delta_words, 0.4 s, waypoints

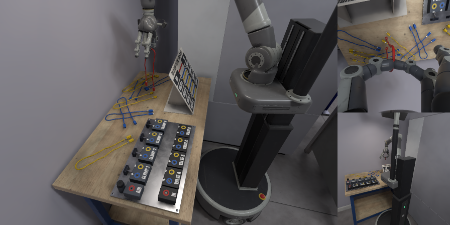R -115 395 1014, -3 100 -6, -42 -7 -91, 0, tips 0 -11 157, 30 95 176, 0 7 159, -30 95 176. Base. Camera 747, -1 65 76, 100 2 0

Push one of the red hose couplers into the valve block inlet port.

R right 0t500515490i500501500m500476482r500501499 B500500500
